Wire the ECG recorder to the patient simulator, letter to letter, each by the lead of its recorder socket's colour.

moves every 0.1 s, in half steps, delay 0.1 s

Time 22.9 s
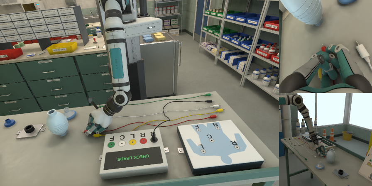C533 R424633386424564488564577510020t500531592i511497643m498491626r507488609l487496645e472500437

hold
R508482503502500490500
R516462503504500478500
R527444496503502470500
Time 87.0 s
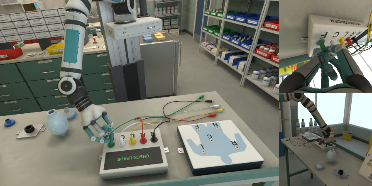C533 R458615356551577462562437454023t500532591i511498643m497489625r508487607l490499642e447489443

hold
R500502502
R499510504
R499516506
R501520506
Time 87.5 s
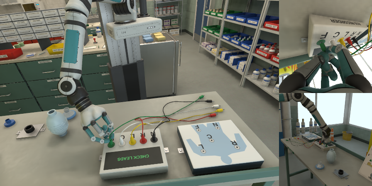C533 R458616356551577462562436454023t500531590i511500643m497489625r508487607l490501642e446489443

R501522504
R501524506
R503524507i484495492l515496492
R503526507i485493493l515494493
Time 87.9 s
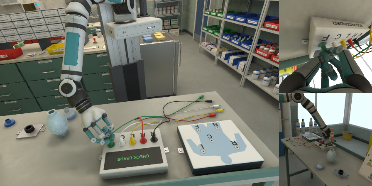C533 R458618357551577462562436455023t500532591i511506640m497489625r508487607l490506640e446492442

R503524507502502500500i484494492l516495492
hold
hold
hold
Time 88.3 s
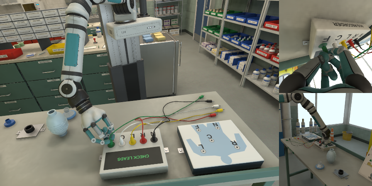C533 R457619357551577461561436454023t500532590i511509640m497489625r508487607l491508639e446492442

R505522507
R505524509
R504528511
R505530509
hold
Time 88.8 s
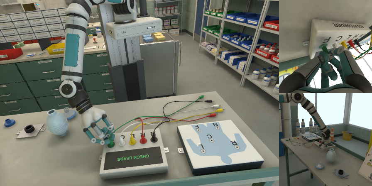C533 R457619357551576461561435455023t500532591i511511639m497489625r508487607l490510638e446492442

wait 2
R507528509
R507530509
R507534509
R507536509
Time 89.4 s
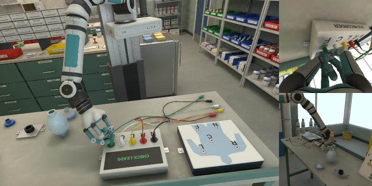C533 R457620357551576461561435455023t500532590i511512638m497489625r508487607l490511638e445493442

hold
hold
R509510506
R510494502
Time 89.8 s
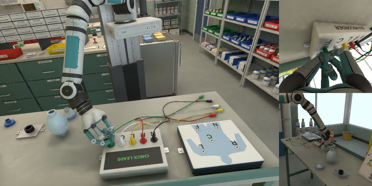C533 R457621357551576461561435455023t500532591i511512638m497489625r508486607l490512638e445493442

R508484499
R506480501
R504484503
Ri485501490
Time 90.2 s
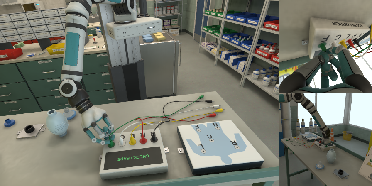C533 R458617356551577462562436454023t500531590i509501641m497489625r508487607l492502641e447490443

Rl515501490
hold
Ri506498501l495498501
Ri508497500l492497500
Ri508497500l492497500
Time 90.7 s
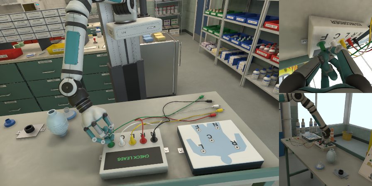C533 R458617356551577462562436454023t500532591i509501641m497489625r508487607l491501642e446490443

Ri508497500l492497500
Ri509496504l491496504
Ri505496505l495496504
Ri501497504l499497504
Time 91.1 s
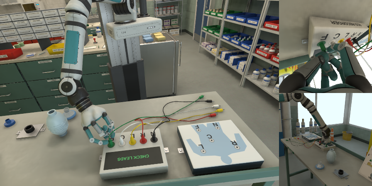C533 R458617357551577462562436454023t500531590i518497642m497489625r508487607l482497642e446490443

Ri499499502l501498502
hold
Ri499500501
hold
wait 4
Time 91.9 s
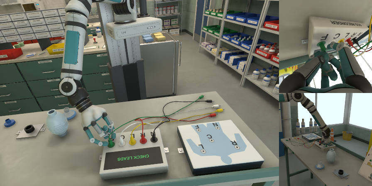C533 R458617357551577462562436454023t500532590i520494647m497489625r508487607l480494646e446490443

hold
R495474507503508505500
R489448514508516512500
R486422520513524516500
R491410529515528517500
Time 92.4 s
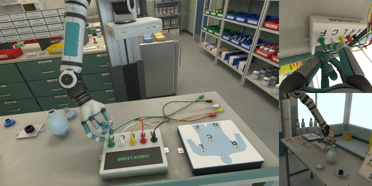C533 R456608359541583462560444444023t500532591i520494647m497489625r508486607l480494646e449477446

R501406541518528515500
R513412553520528515500
R532438560520528515500
R545464560520528514500
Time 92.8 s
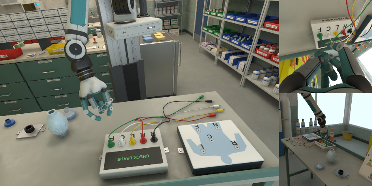C533 R458591369524591466552459425023t500531590i520494647m497489625r508487607l480494646e458456456

R542484550518526511500
R532490536515520509500
R517494521509512506500
hold
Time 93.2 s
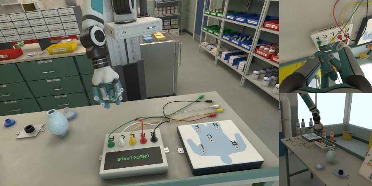C533 R465588377513595473542470414023t500532591i520494647m497489625r508487607l480494646e465450459

hold
hold
hold
hold
B501502500
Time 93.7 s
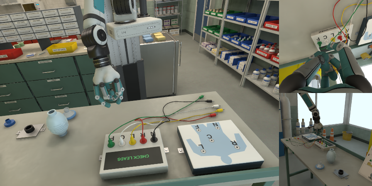C533 R464588377512596473542471414023t500531590i520494647m497489625r508487607l480494646e465450459

B505509500
B510518500
R506498503500500500500 B515528500
B519537500
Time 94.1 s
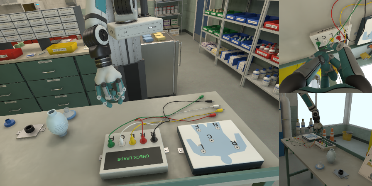C533 R468588377513596473542470414023t500532590i520494647m497489625r508487607l480494646e469450459

B523544500
B526550500
B528555500
B530558500
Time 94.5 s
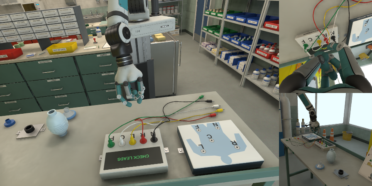C533 R489588375513596473542470414023t500532591i520494647m497489625r508486607l480494646e490450457

B531559500
B532560500
B531558500
B529555500
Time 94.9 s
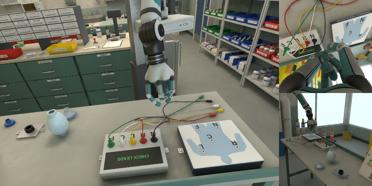C533 R518588373513596473542471414023t500532590i520494647m497489625r508487607l480494646e518450454

B526550500
B523544500
B519537500
B515528500
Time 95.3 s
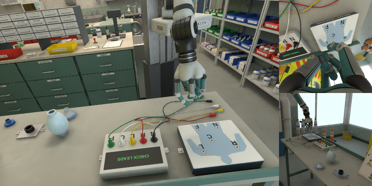C533 R543588370513596473542471414023t500532591i520494647m497489625r508486607l480494646e543450452

B510519500
B505510500
hold
hold
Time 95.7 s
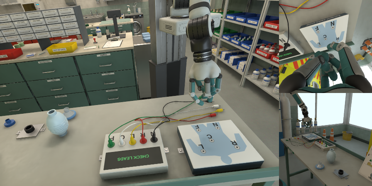C533 R554588370513596473542471414023t500532590i520494647m497489625r508487607l480494646e553450451

hold
hold
hold
hold
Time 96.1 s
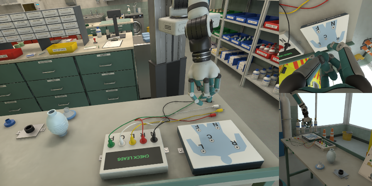C533 R553588369513596473542470414023t500532591i520494647m497489625r508486607l480494646e553450451

hold
hold
hold
R502502512506508503500
R504508525513518504500
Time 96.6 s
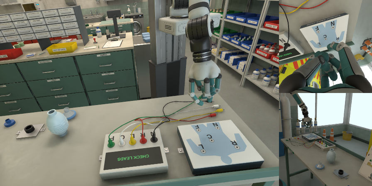C533 R553588370513596473542471414023t500532590i520494647m497489625r508487607l480494646e553450451

R508512534517524507500
R511516540521526508500
R512518547523528506500
R512518549523528506500
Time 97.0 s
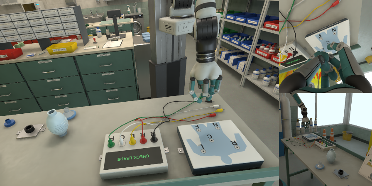C533 R555592378504599486526485405023t500532591i520494647m497489625r508486607l480494646e557451450

R510518548524528504500
R512518549522528504500
R512518549522528502500
R512518549524530500500
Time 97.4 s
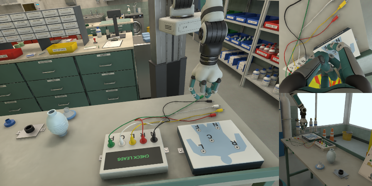C533 R557595387500600500508500400023t500531590i520494647m497489625r508487607l480494646e559452449

R510520548525530498500
R510520548523528498500
R508520550523528496500
R508520550523528496500
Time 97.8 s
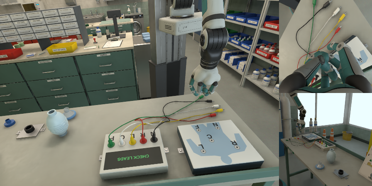C533 R560600399503598520484520403023t500532591i520494647m497489625r508486607l480494646e559457446

R508520548523528494500
R510522548522528491500
R508522548522528491500
R508524550522528491500
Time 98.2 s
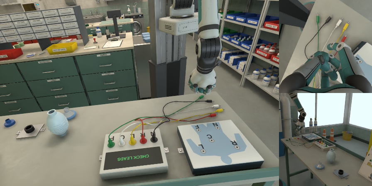C533 R562605408512594533468535412023t500532590i520494647m497489625r508487607l480494646e557460443

R508524550520528489500
R508526550520528487500
R508528548520528487500
R508530546518528487500
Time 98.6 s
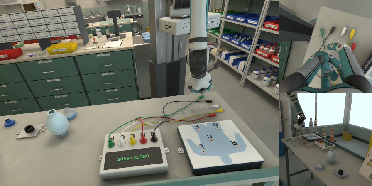C533 R564610419527586543454551427023t500532590i520494647m497489625r508487607l480494646e553466440

R510532546517528485500
R509534544517528483500
R508534536517528483500
R506534527515528484500
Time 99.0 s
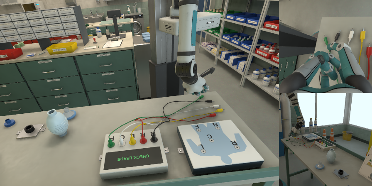C533 R567617429546576547447565446023t500532591i520494647m497489625r508486607l480494646e546475437

R505530519513524486500
R502524511508520487500
R501512506504512490500
R500504502
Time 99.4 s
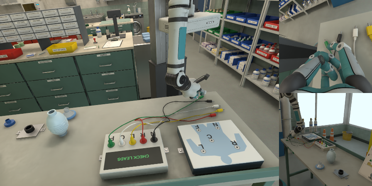C533 R569624433563565543446576463023t500532590i520494647m497489625r508487607l480494646e538486435

hold
hold
R511510510
R522522516
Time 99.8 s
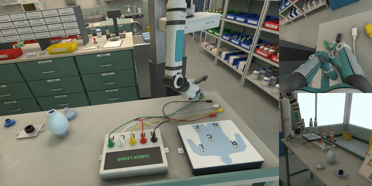C533 R569624432564564543447577464023t500532591i520494647m497489625r508486607l480494646e538487434

R527530519
R526530516
R516526513
R509522508
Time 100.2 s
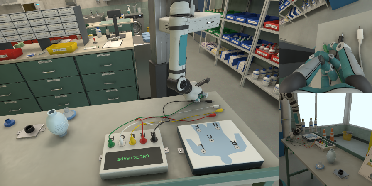C533 R574631436563564543447577464023t500532590i520494647m497489625r508487607l480494646e540492433

R503512505500500500500
hold
hold
Ri492502500l508503500
Ri483505491l516505491
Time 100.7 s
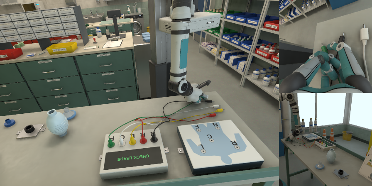C533 R575633437563564543447577464023t500532591i519494647m497489625r508486607l480494646e541494432

Ri498501498l517505490
Ri488504495l511503496
Ri484505489l514503491
Ri483505489l516504488
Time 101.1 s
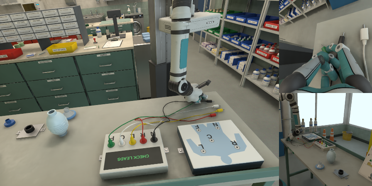C533 R575633436564564543447577464023t500532590i514496646m497489625r508487607l490498643e541493432

Ri485504489l516504488
hold
Rl516502490
hold
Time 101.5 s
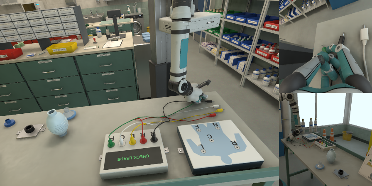C533 R575633437564564543447577464023t500532591i513497644m497489625r508486607l490499642e541493432

hold
R500474500494504509500
R500446500489508518500
R498420498484510524500
R497404493482512525500
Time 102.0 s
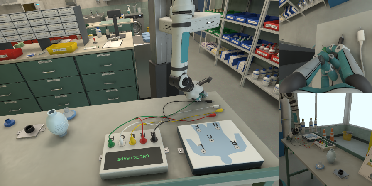C533 R575626436559572537439570462023t500532590i514499644m497489625r508487607l491500642e543478436

R494394485481512527500
R493392481483512528500
R492394474483512528500
R491396470483512530500
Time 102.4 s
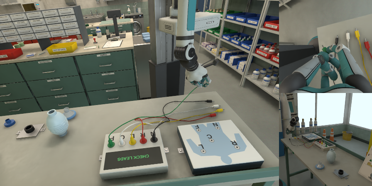C533 R573604432545587521423550460023t500532591i514499644m497489625r508486607l491500642e551449452

R487402459485512530500
R483410446485512528500
R477426431485512528500
R473442420487512530500
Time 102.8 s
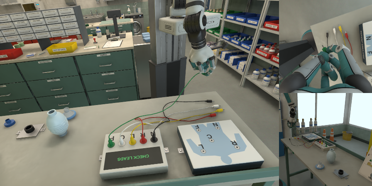C533 R570586423529595508412530462023t500532590i514499644m497489625r508487607l491500642e557437466

R471462410486512532500
R467478405486512532500
R468492403487512530500
R468504403489512531500
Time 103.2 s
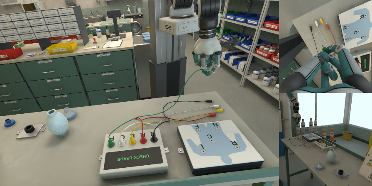C533 R563577404506600497405505469023t500532591i514499644m497489625r508486607l491500642e560435469

R469520406488512533500
R471534410488512533500
R474556423488512533500
R478574437490512535500
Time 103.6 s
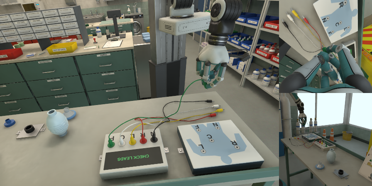C533 R556580382483598489404481478023t500532590i514499644m497489625r508487607l491500642e564443458

R485590455492510535500
R491598468492510533500
R495596481492510533500
R498586489492510533500
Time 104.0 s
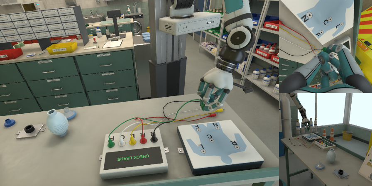C533 R552598371458590486411457487023t500532590i514499644m497489625r508487607l491500642e571462443

R500568498493510531500
R502552502496508526500
R499528504498504514500
hold
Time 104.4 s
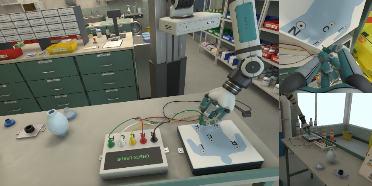C533 R552613368439578486422438495023t500532591i514499644m497489625r508486607l491500642e578480435

hold
R499500504
hold
hold
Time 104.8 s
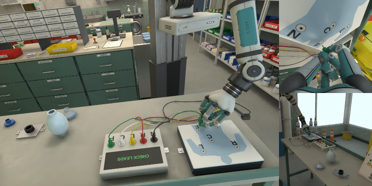C533 R551614369437577486423436496023t500532590i514499644m497489625r508487607l491500642e579482434

R498500502
hold
hold
hold
R494506501496498497500
